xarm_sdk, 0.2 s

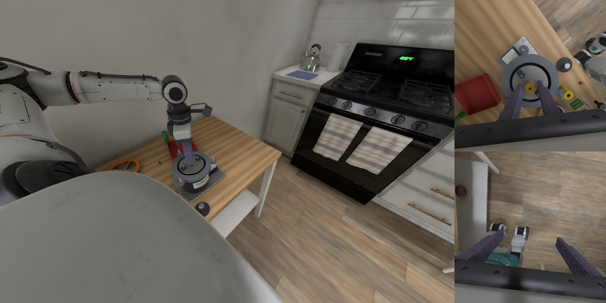R 313 -202 355, 0 0 -100, 0 -100 0, 128. L 324 453 156, 1 1 -100, -53 -85 -1, 35. Base. Head 45 42. Camera 129 59 563, 53 52 -67, 71 -71 0
right.set_servo_cartesian([312.6, -202.4, 354.8, -180.0, 0.0, 0.0])
right.set_gripper_position(850)
left.set_servo_cartesian([324.0, 452.6, 155.9, -179.5, -0.2, -32.3])
left.set_gripper_position(234)
base.move(0.0, 0.0, 0.0)
head.move(44.9, 41.9)

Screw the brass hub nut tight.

right.set_servo_cartesian([312.5, -202.5, 354.9, -180.0, 0.0, 0.0])
left.set_servo_cartesian([324.1, 452.7, 156.0, -179.9, 0.0, -5.8])
base.move(-0.1, 0.0, 0.0)
